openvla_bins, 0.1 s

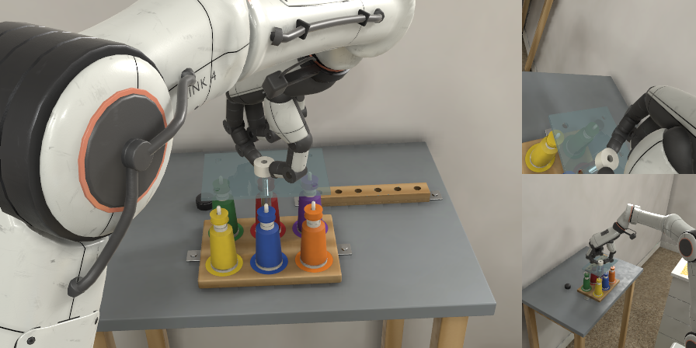R 8 -5 876, 3 83 56, -67 -40 63, 10, tips 24 43 154, 25 86 156, 9 64 89, -15 61 80, -31 59 72. Camera 627, -5 -83 -55

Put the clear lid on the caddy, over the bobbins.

128 130 129 128 128 128 0 128 128 128 128 128 128 128 128 128 128 128 128 128 128 128
